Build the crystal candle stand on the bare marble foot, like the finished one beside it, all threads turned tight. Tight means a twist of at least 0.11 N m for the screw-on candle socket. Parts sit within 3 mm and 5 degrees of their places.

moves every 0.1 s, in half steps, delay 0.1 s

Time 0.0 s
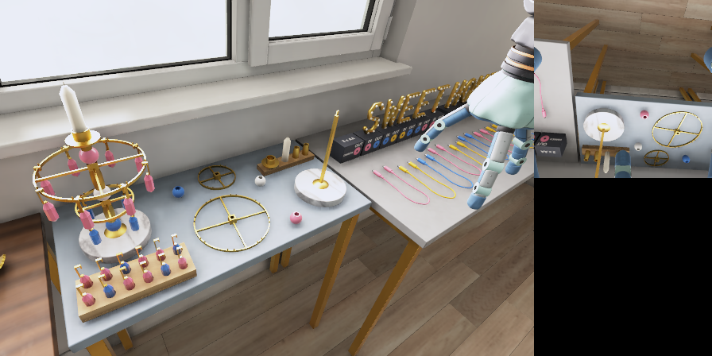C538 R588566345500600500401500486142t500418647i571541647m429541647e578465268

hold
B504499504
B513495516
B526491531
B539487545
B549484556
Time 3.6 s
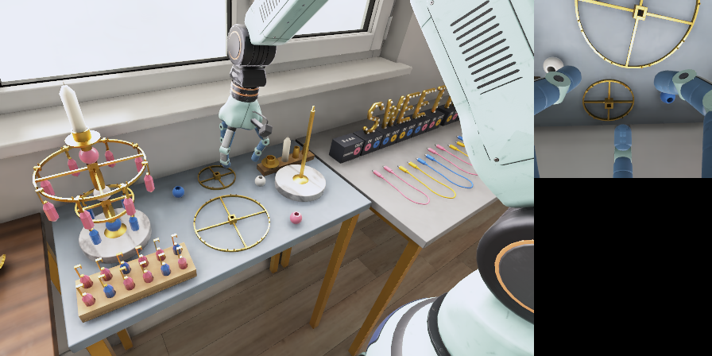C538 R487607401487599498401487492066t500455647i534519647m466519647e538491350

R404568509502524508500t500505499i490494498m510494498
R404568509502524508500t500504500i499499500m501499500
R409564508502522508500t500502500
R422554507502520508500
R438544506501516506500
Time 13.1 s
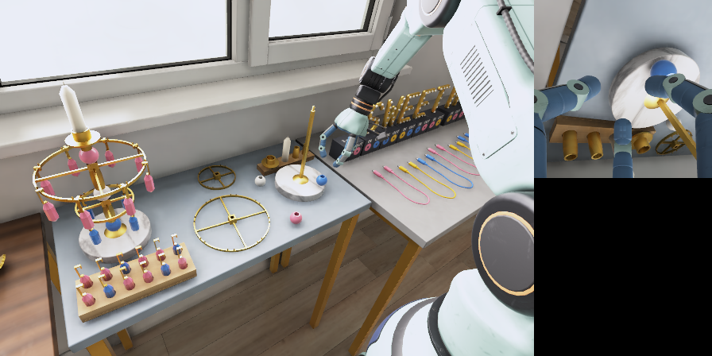C538 R560623438477596486420473447046t500469646i527515647m473515647e572510378

R435498584524486475500
R445500574515484479500
R458502561508484481500
R473502540506488487500
R484500523505492493500
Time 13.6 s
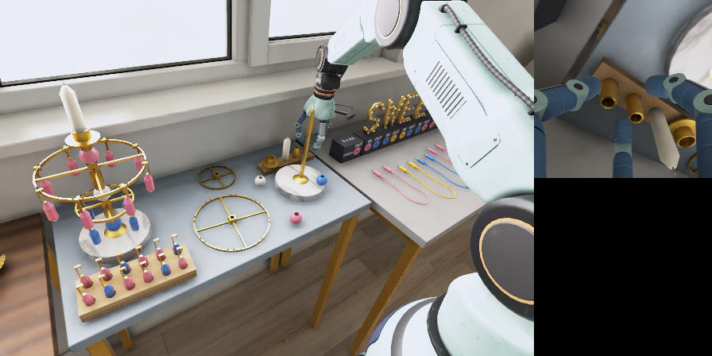C538 R547623458498600498425497434046t500469646i527516647m473516647e561523382

R492500512502496497500
hold
R499500502
hold
hold
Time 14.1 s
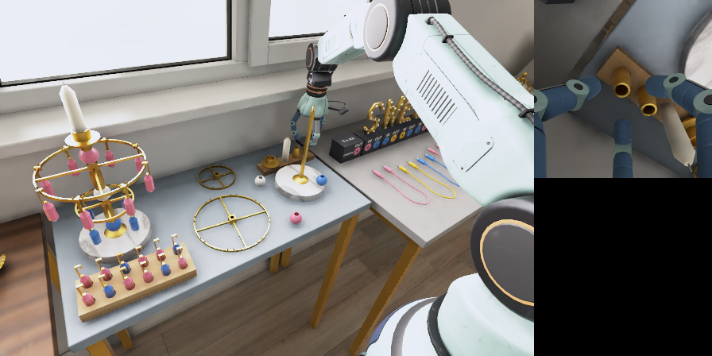C538 R545623460500600500427500432046t500469646i527516647m473516647e560524383

hold
R500510500t500504500i495497499m506497499
R499522502
R498538503t500504501i495497500
R496550502t500504500i496498500m504497500
R497544501t500505500i497498500m504498500
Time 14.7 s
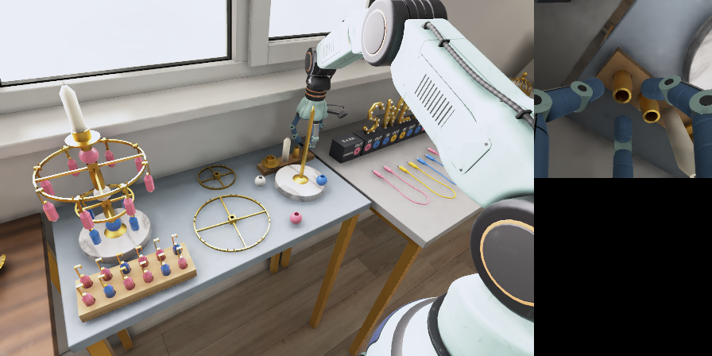C538 R545629460500600500427500432036t500473647i522513646m478513646e560530384

R500530500t500506500i496498500m504498500
R499514502t500505500i496498500m504498500
Rt500505500i496498500m504498500
Rt500505500i496498500m504498500
Rt500505500i496498500m504497500
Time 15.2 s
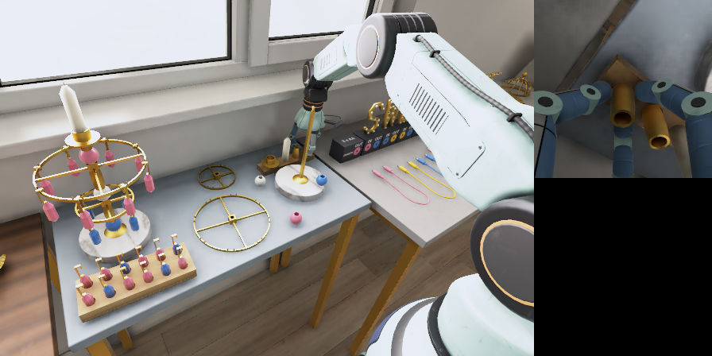C538 R545635460500600500427500432022t500481647i517510646m483510647e560532385

Rt500505500i496498500m504497500
Rt500500499i500499500m504497500
Ri501500500m505497500
Rt500505498i495497498m504498498
R500498500t500509497i490495495m506497496
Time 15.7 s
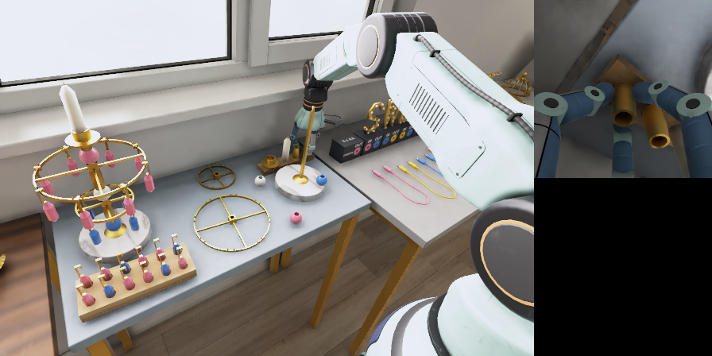C538 R544634460500600500427500432018t500482647i516509647m488507647e560532385

R501490498i490494495m506497496
R501478498
R500458493500498500500
R501436484
R503416468500496500500
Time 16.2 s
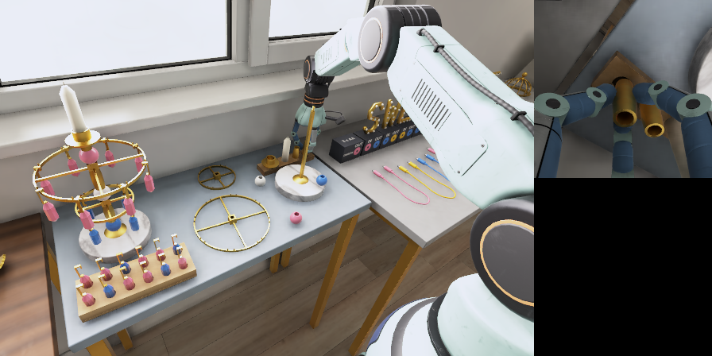C538 R545628459500600500428500431015t500485646i515509647m488507646e560524382

R505406455501494503500i491493495m507496496
R504398449501494503500t500507497i490493495m508496496
R505398447499494502500t500508497i489492494m509496495
R504396445497494501500t500509496i488491493m510495494
R506398446497494501500
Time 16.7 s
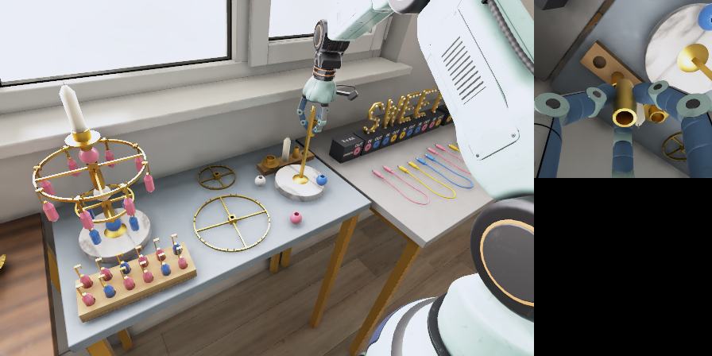C538 R546601447498600501431499427015t500485647i515509647m488507646e562498368

R509398445i488492494m509495495
R514400441497498501500
R518402439498498499500
R520408439
R519430440498494496500
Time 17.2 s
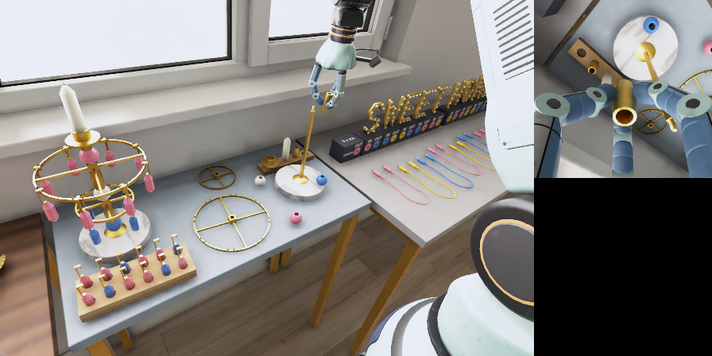C538 R549575431498600501433499425014t500485647i515509647m489506646e566479349

R517454444498488496500
R512478457497488498500
R508490474498492499500
R504498488498496499500
R501498496498498499500t501508497i489493495m507497497
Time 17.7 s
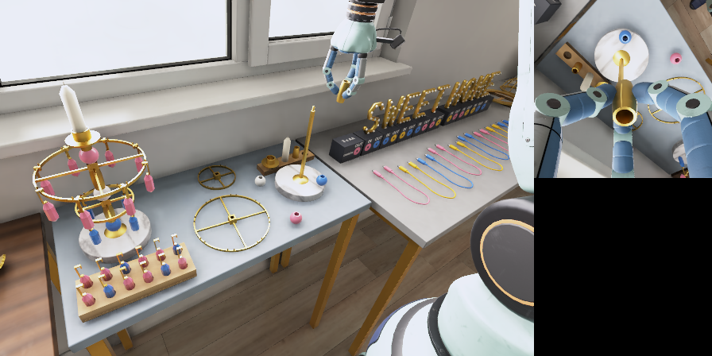C538 R553566419500600500439500420014t500485647i515509647m489506646e568473340

Rt501506498i491493496m505498498
Ri490493495
Rt501506497
Rt501507497i490493494
R500502500t501506497i491494495
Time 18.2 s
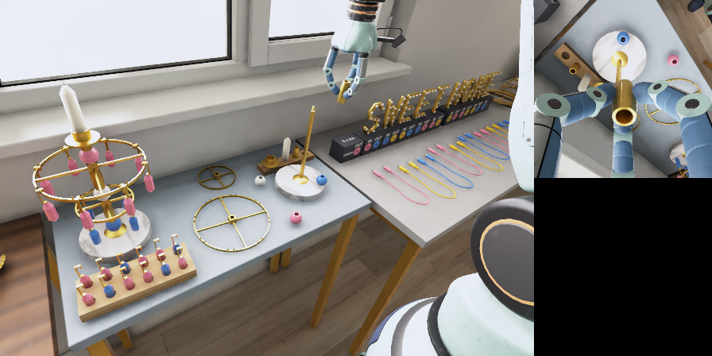C538 R553566419500600499440500420015t500485647i515509647m488507646e568473340

R499510502501500498500t501505498i492494496m504499498
R499520502502500494500i493495497
R499530502t500504498i494495497m503499499
R499538502501500496500m503499499
R500538500
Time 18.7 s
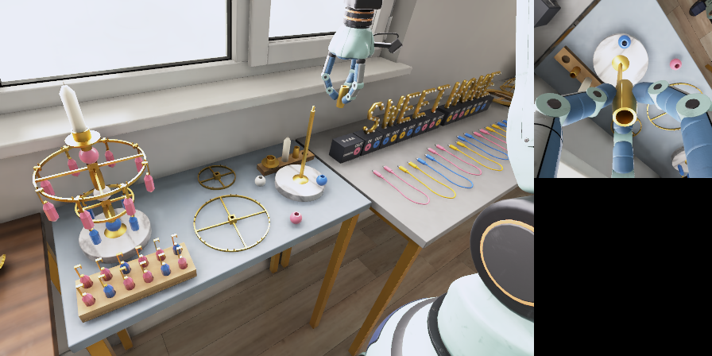C538 R553571419503600500440502420016t500485647i515509647m488507646e566474342

R500534500i494495497
R498536499m503499499
R500540500
R502544501495500504500
R502544501488500511500
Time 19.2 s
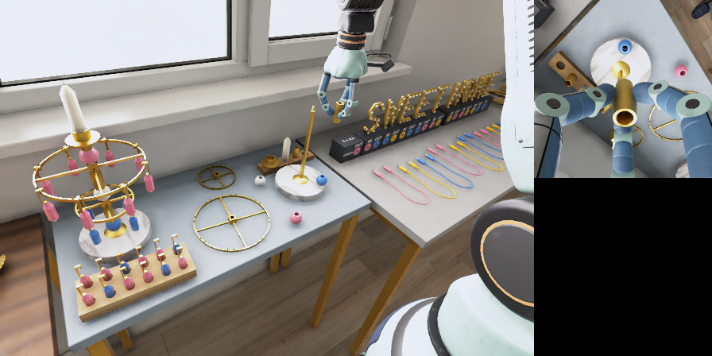C538 R553582419504600500440502420016t500485647i515509647m487507647e566477347

R502540504480500518500
R505538506474500523500
R505538506470500526500
R507540505470502526500
R505540503470502526500
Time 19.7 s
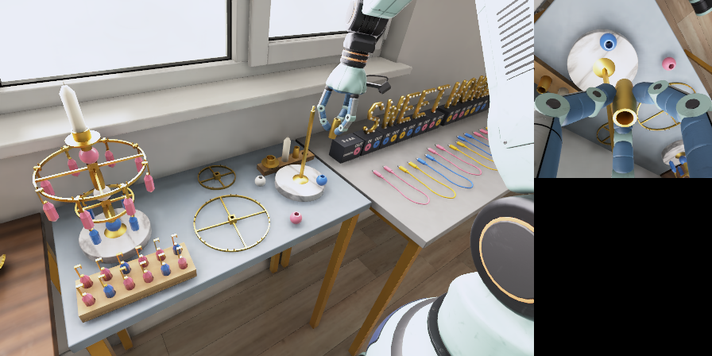C538 R553592420485596478442473423016t500485647i515509647m487507647e569489362

R505542503471500524500
R505548503476500520500
R503558502484500516500
R500566500493500507500
R500570500
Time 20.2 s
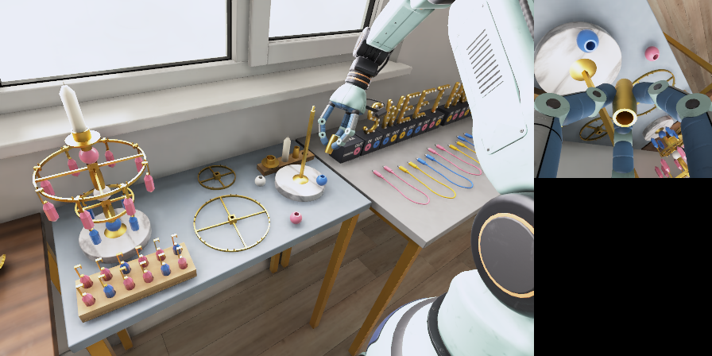C538 R553606420468585458449448432016t500485647i515509647m487507647e573505375

R500566500500500500500
R500558500
R500542500
R500526500
hold
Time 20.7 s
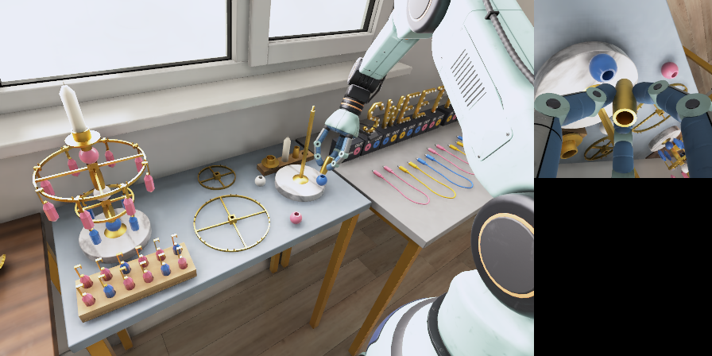C538 R553621420468585458449447432016t500485647i515509647m487507647e573513380

R500502500
hold
hold
Rt500502499i497498498m502500499
R502498501t500500501i499500500m501500500
R504490505t500498500i502501500m498501500
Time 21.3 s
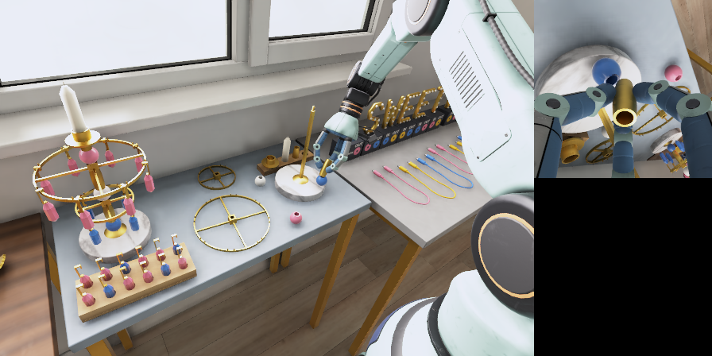C538 R553621420468585458449447432017t500484647i516510647m487508647e573513380

R507480507500502500500t500496500i504502500m496502500
R513460514498504499500t500490499i509505499m489506500
R514440512498510496500t500486499i511506499m487507500
R501422488494528491500i508504500
R487408459489546488500t500494500i504502500
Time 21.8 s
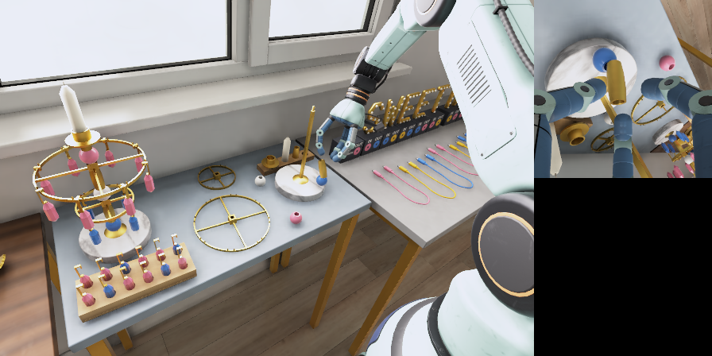C538 R555606420466585461437448442044t500469646i526515647m475515647e575505376

R478402444486556485500t500499500
R476404440485558487500
R476402440481560489500
R473404440480560491500
R456414443481564489500
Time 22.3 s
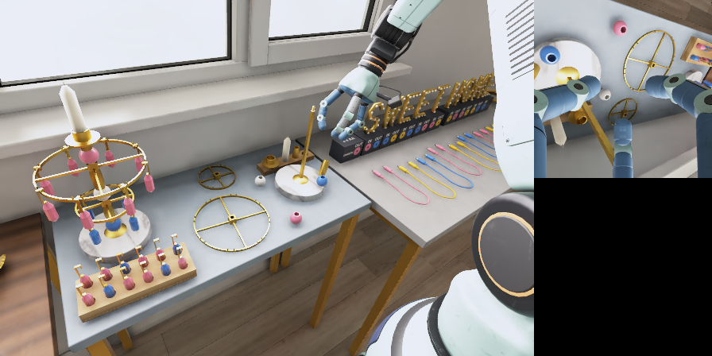C538 R549582406457585468413452487046t500469646i527516647m473515647e574481354

R435432450484564489500
R415482478495546487500
R407532509504524483500
R406562530511508481500
R412574536514500483500
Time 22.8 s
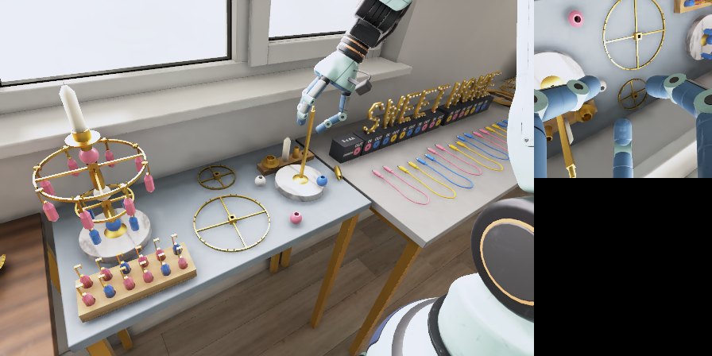C538 R527581403461590482409465520046t500469646i527516647m473515647e566476344

R417576535516498484500
R419576537517498482500
R416578537517498485500
R416580537516500487500
R419578537516502487500
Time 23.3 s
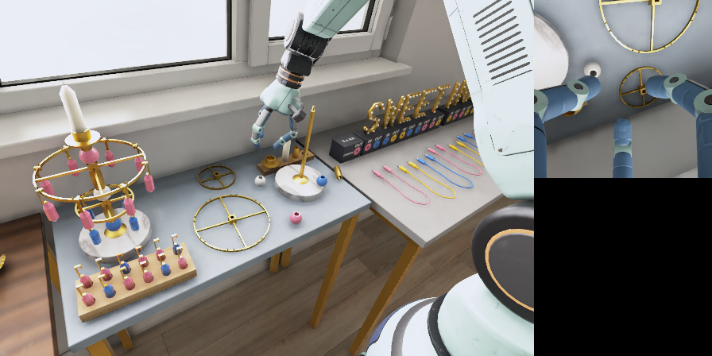C538 R505602413475597495404476515046t500469646i527516647m473515647e550488355

R417578535517504490500
R419578534516506491500
R421576533515506493500
R431566530513506495500
R445552523512506496500
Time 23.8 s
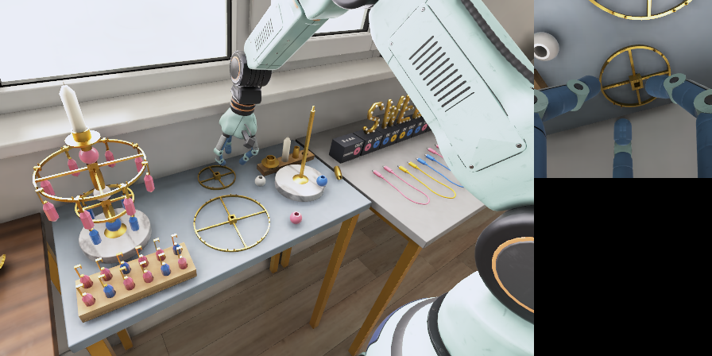C538 R484622422484598508403483517046t500469646i527516647m473515647e534506362

R464536517509504497500
R480522511
R491510506
R496504502
hold
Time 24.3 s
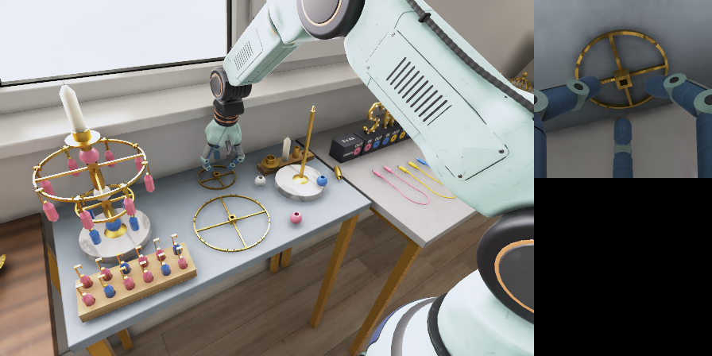C538 R478627424485598512403483519046t500469646i527516647m473515647e530513363

hold
hold
R501510503t500505500i496497500m505497500
R497524505
R494540508500502500500t500505500i496497500m505497500
R493550510t500505500i495497500m505497500
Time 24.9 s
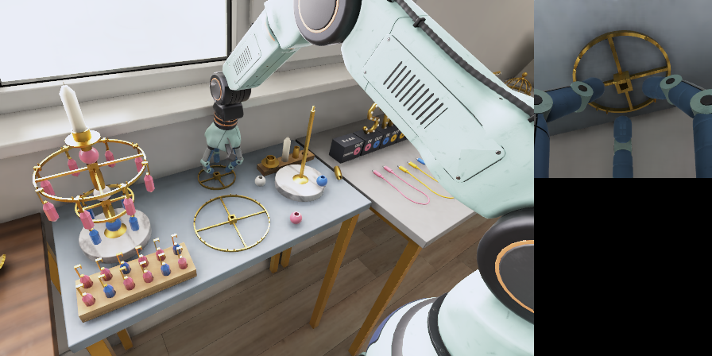C538 R478632425486598512403483519037t500474646i523513647m477513647e529517364

R496544509500502500500t500504500m505497500
R497530505t500504500i495498500m505497500
R499514502t500505500i495498500m505497500
Ri495497500m505497500
Rt500504500i496497500m505497499
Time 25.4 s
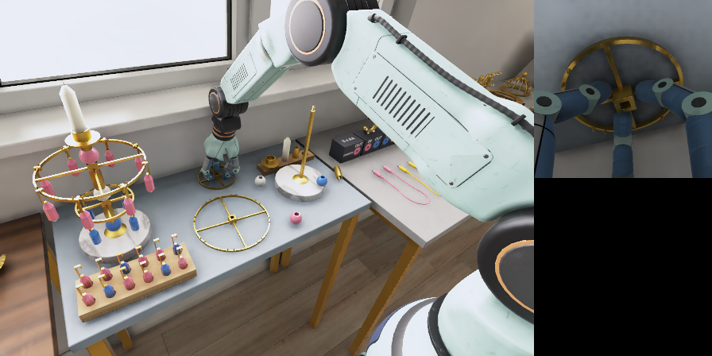C538 R477639426485598512403483520023t500481646i517511647m483509647e527523366

Rt500505500i496497500m501500499
Ri496497500
Rt500499500i498499500
Rt500503498i496497498m507495497
Rt500506497i493495496m512493495
R500502500t500509495i490493494m514491493
R503492499t500509496m513492494
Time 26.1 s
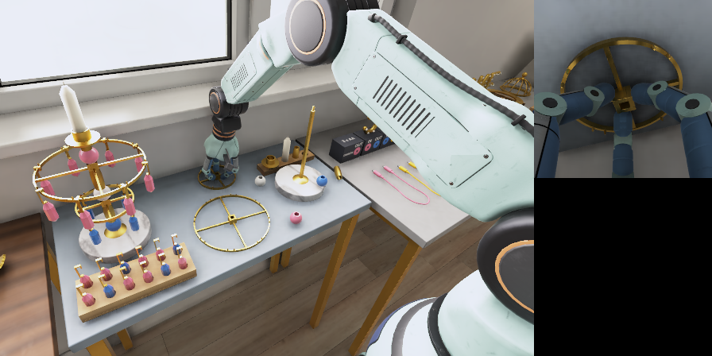C538 R477639427485598512403483520018t500483646i514508646m485509647e527523366

R505480496501500498500i491494495
R516458494i491495495
R528440490501500496500m511492494
R547422488503502492500
R563414485502502489500
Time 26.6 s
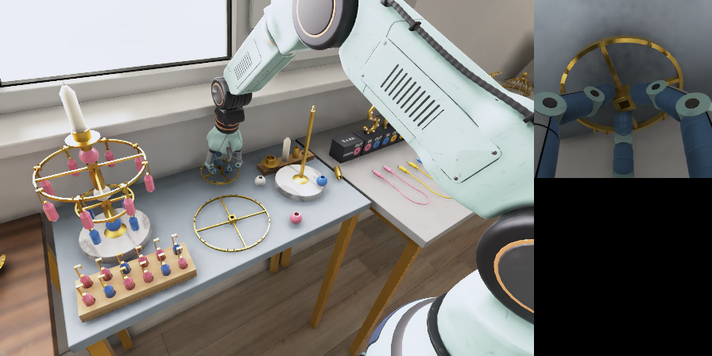C538 R482629425488598513403485520017t500483646i514507646m486509647e532510362

R572412484501500488500
R573412485501500488500
R575410486501500488500
R575410486501500488500
R574410488501502488500
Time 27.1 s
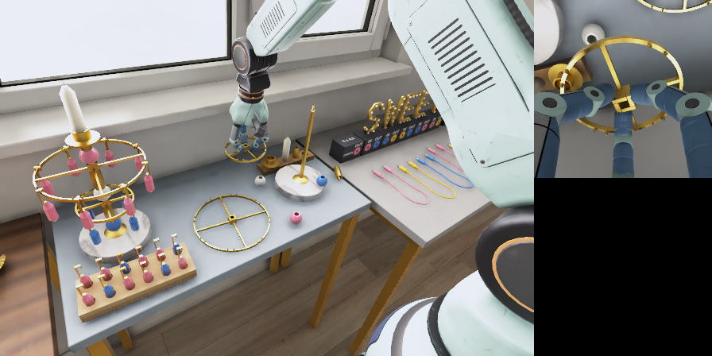C538 R502605421497599516402494520017t500483646i514507646m486509647e544490352

R576410492500502490500
R578410496498502492500
R582412498497502493500i490496496m510491494
R586418498497500498500
R593426499496498502500
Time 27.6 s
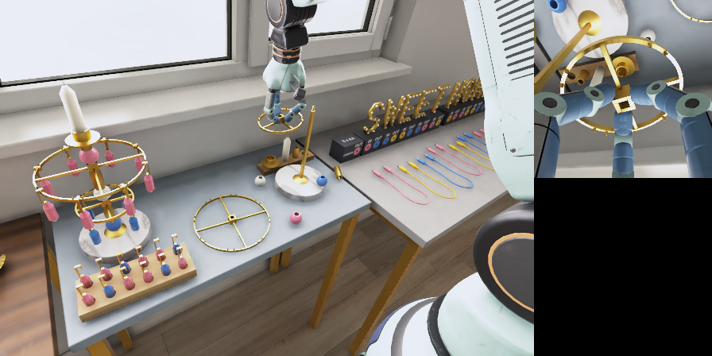C538 R523581419504599515402500521017t500483646i514508646m485508647e557476341

R603440498496498509500
R607458500497498515500
R598478502496496517500t500504498i491496495m510494495
R583492503498496518500
R557500503499498512500
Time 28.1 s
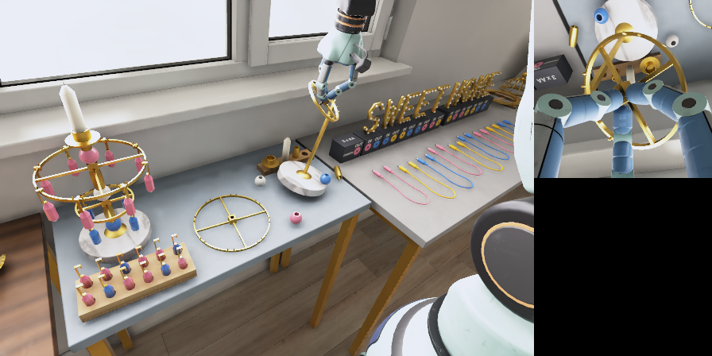C538 R548569419491599512402488518007t500491643i513503645m489507645e569470334

R535502502500500507500
R516502501
R508502503500500500500
hold
hold
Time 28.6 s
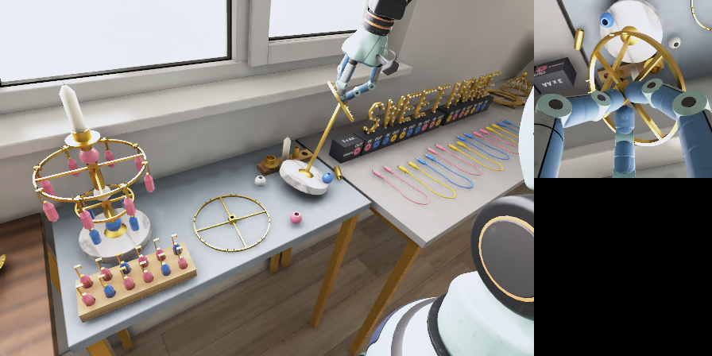C538 R555569419485598512403483517008t500491643i514503645m490508645e571470334

hold
R490500508498500496500
R478500514496502492500
R464500524493502485500
R454500529491502482500
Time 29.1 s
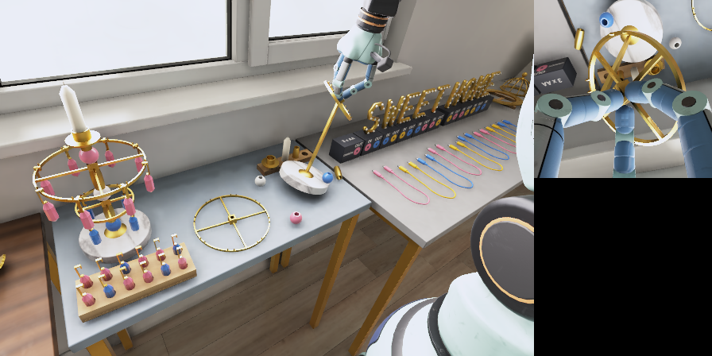C538 R551568421491599509402489518008t500491643i514503645m490508645e569472338

R459502528492502483500
R473502518496500488500
R486502510499500494500
R494500505
hold
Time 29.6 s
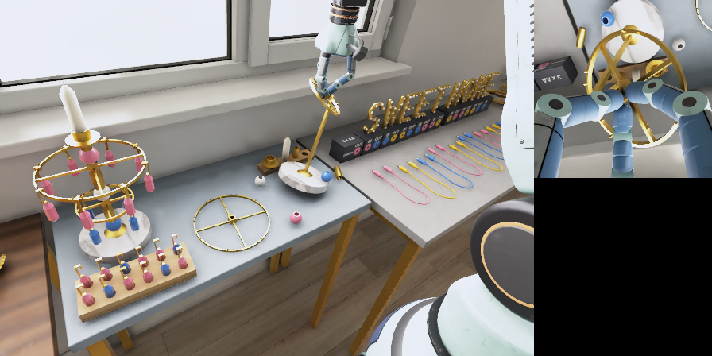C538 R544568425500600505402499518006t500491643i513504645m490505645e565475343

hold
hold
hold
hold
hold
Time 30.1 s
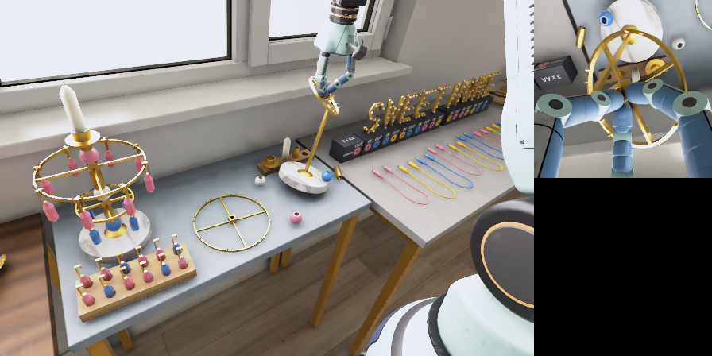C538 R544568425500600505402499518006t500491643i513504645m491505645e565475343

hold
hold
hold
hold
hold
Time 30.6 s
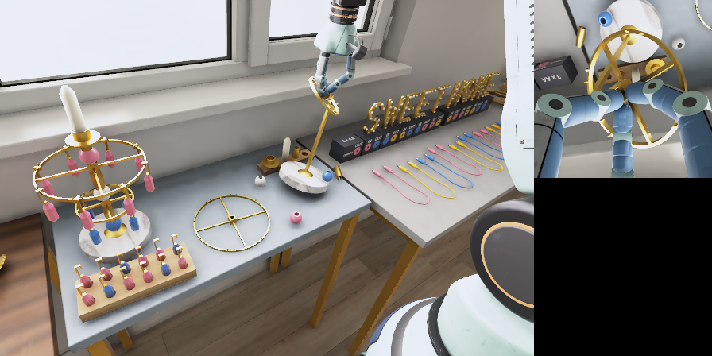C538 R544568425500600505402499518006t500491643i513504645m491505645e565475343

hold
hold
hold
hold
hold
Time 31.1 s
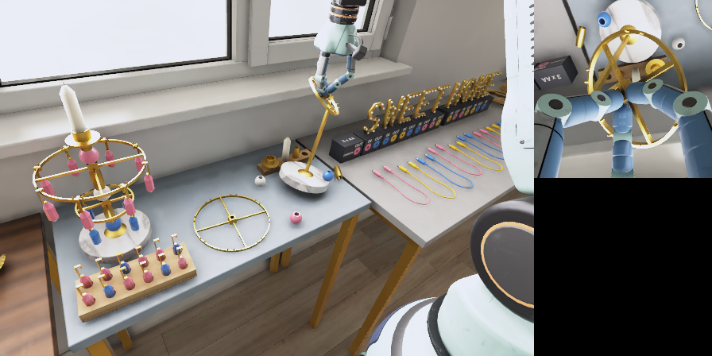C538 R544568425500600505402499518006t500491643i513504645m491505645e565475343

hold
hold
hold
R494502505503500507500
R488502506505500513500
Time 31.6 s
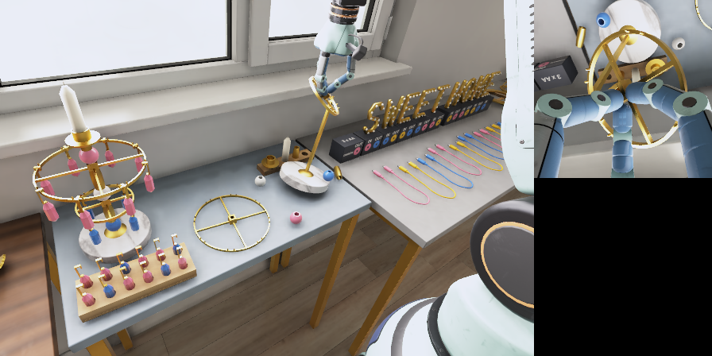C538 R544568425498600506402497518006t500491643i513504645m491504644e565475343

R487502505506500516500
R487502505507500515500t500500501i493498497m504498498
R492504504t500498502i496499499m501500500
R495504504502500504500
R498504503
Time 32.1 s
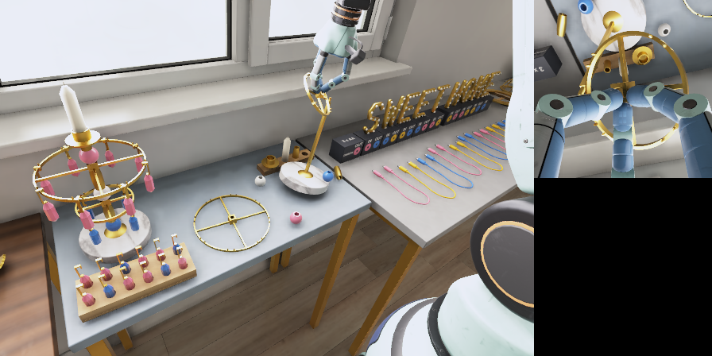C538 R541568426488599510403486518005t500490644i511507645m493504644e566474341

hold
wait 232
Rt500496501
Rt500496500
Rt500496500
Rt500496500
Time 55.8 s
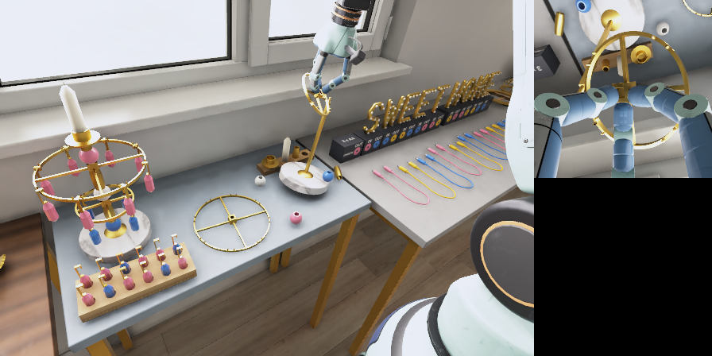C538 R541568426487599510403485518008t500485645i511507645m493504644e566474341

Rt500495500
Rt500495500
Rt500495501
Rt500494501
Rt500493501
Rt500494501
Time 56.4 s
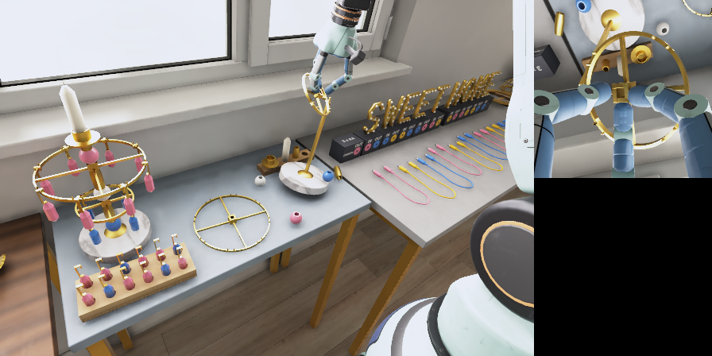C538 R541568426487599510403485518013t500477646i511507645m493504644e566474341

Rt500494501
Rt500494501
hold
hold
hold
